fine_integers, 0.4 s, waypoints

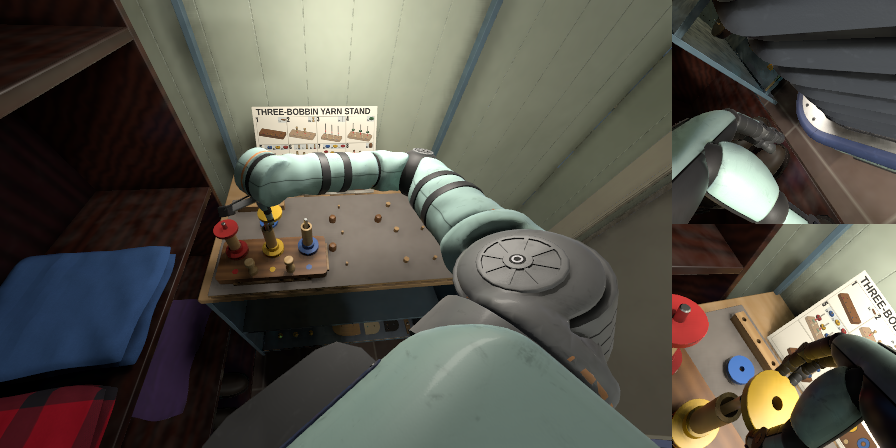R 472 -142 1023, 0 0 -100, 97 -26 0, 50, tips 13 9 104, 20 71 105, 5 72 105. L 39 247 466, -25 13 -96, -85 44 28, 81, tips 13 10 103, 18 -89 104, 3 -90 105. Base. Head -36 48. Camera 86 -46 1436, 50 -39 -77, -58 -81 4
47228,-14233,102278,-24937,-19066,45,4984,1272,908,10444,2039,7102,10514,538,7203,10525,3941,24662,46638,15409,-25377,-3668,8060,1272,1037,10330,1780,-8903,10426,342,-8953,10525,0,0,0,-6206,8365

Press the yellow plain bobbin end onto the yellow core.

47572,-12555,101467,-24931,-19077,4,3503,1371,2817,10144,1909,6117,10439,541,6123,10347,3951,24683,46627,15410,-25377,-3672,8060,1268,1031,10331,1784,-8903,10426,339,-8952,10525,-15,-11,0,-6199,8362
